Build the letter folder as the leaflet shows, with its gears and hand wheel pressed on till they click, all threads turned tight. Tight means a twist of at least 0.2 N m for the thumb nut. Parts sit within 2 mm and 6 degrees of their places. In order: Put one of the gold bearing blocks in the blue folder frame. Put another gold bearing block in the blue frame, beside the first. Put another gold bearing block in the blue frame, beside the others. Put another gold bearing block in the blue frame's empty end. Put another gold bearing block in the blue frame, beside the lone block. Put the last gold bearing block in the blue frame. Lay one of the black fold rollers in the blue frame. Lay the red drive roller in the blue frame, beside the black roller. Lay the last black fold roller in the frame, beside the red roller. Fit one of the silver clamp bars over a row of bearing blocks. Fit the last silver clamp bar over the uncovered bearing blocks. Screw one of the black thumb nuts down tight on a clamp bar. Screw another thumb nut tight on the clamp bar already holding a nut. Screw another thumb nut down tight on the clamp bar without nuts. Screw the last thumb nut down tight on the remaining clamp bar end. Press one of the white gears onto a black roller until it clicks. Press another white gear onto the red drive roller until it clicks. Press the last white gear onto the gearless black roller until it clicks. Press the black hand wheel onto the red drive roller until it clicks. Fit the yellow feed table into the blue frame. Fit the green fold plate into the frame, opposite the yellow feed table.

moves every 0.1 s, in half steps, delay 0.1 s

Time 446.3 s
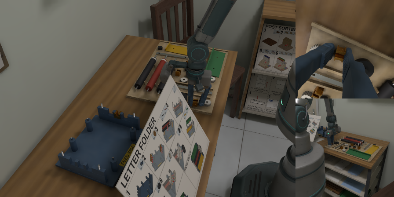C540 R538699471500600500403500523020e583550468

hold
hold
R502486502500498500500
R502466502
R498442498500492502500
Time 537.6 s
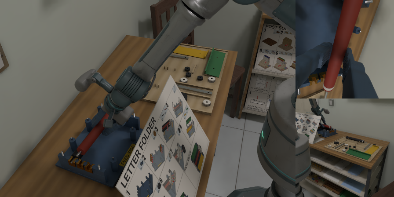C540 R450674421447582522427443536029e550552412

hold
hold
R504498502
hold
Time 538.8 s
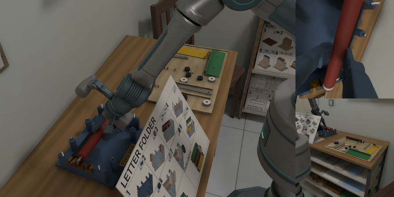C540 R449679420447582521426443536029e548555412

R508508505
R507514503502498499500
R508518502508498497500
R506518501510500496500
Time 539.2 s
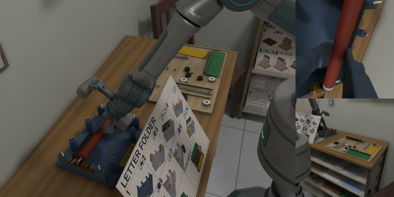C540 R449681420446582520427443537029e547556412

R503514501508500495500
R503516501
R504520499505496497500
hold
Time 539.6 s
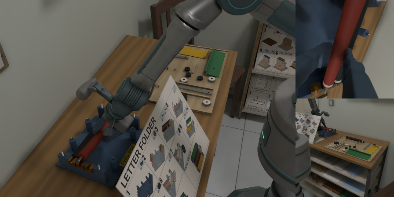C540 R449681420448582523426443537029e546557411

hold
hold
R503508498503494498500
R503498498502494499500
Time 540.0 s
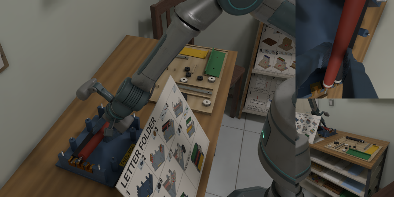C540 R449681420447582523427443536029e546557411

R503486498
R503474498500496500500
R503464498498496501500
R502466499
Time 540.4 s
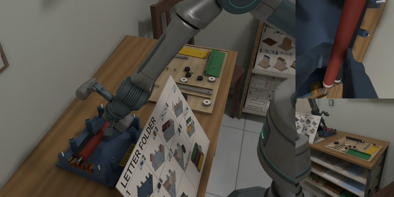C540 R449680420448582522426443536029e547556411

R503480501498498501500
hold
hold
hold
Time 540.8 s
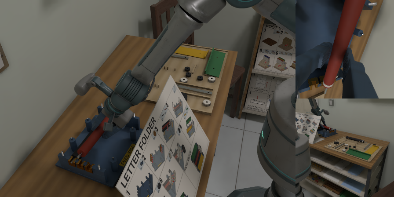C540 R449676420447582521426443535029e549553412

R504496502508504497500
R504500502516506495500
R504506500
R506510501
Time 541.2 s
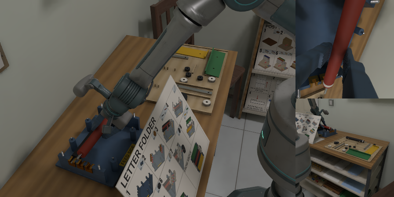C540 R449677420450582528425443533029e548555409

R505510504500500500500
R506508506
R505506504
R505506504502498499500
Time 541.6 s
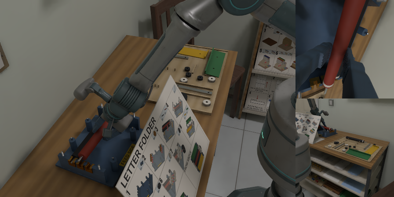C540 R450679420450582528425443533029e547556410

R506512501
R504514499504500499500
R502510499504502500500
R500506500503502498500
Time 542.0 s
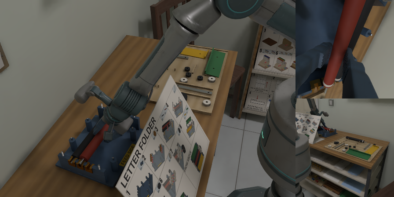C540 R450682421450581529425442533029e546558409

R501506502
R503504501
R503504501
hold
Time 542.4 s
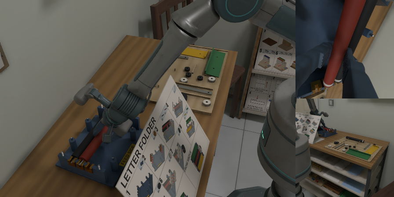C540 R450683420451582531425443533029e545560408

R503502501
hold
hold
hold
hold
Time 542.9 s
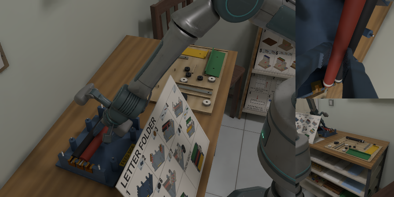C540 R450684420451582531425443533029e545560408

hold
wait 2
R503502501502498499510
hold
hold
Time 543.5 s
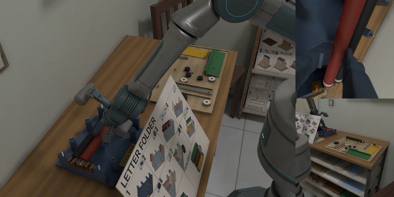C540 R450684420451581531425442532038e545560408

hold
R503500501500498500500
R508490497
R514476496
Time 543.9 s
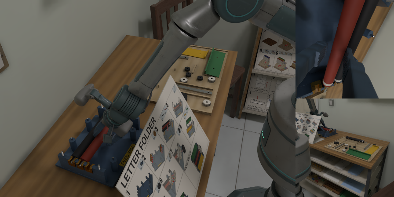C540 R450683420451581531424442531039e545560408

R521454491
R522438490
R521430491
R516438494
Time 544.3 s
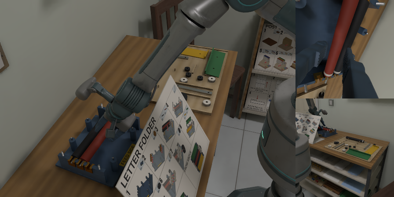C540 R453675418451581531425442531039e549554408

R511462498
R504486499
hold
hold
